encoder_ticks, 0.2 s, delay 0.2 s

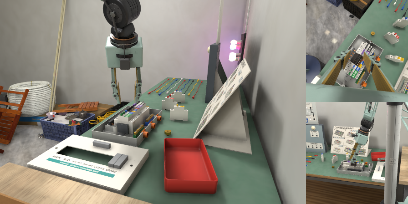R joints -37 46 105 47 33 61, 580 589 974, -18 37 -91, 90 44 0, 58. Torso joints 223. Base. Camera 937 -92 1202, -32 89 -31, 94 34 0
1624,2570,3241,2581,2429,2738,58,223,0,0,2048

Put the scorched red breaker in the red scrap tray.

1644,2564,3319,2944,2367,2568,58,223,0,0,2048
